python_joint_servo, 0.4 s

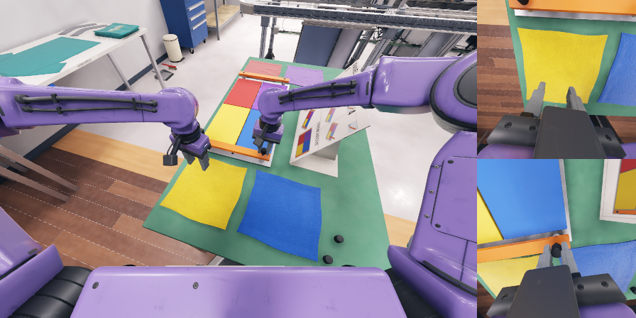R joints 135 12 36 96 -22 -66 80, 509 -98 84, 0 0 -100, -30 -95 0, 21. L joints 141 37 50 119 -33 -83 60, 410 130 141, 0 0 -100, -43 -90 0, 44. Torso joints 655. Base. Head 0 54. Camera 123 0 561, 58 0 -81, 0 -100 0
right.servo_j([2.364, 0.213, 0.622, 1.676, -0.380, -1.151, 1.401])
right.gripper.move(0.021)
left.servo_j([2.462, 0.640, 0.878, 2.084, -0.570, -1.443, 1.055])
left.gripper.move(0.044)
torso.move(0.655)
base.move(0.000, 0.000, 0.000)
head.move(0.002, 0.949)

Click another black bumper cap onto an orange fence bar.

right.servo_j([2.346, 0.222, 0.633, 1.676, -0.406, -1.149, 1.416])
right.gripper.move(0.000)
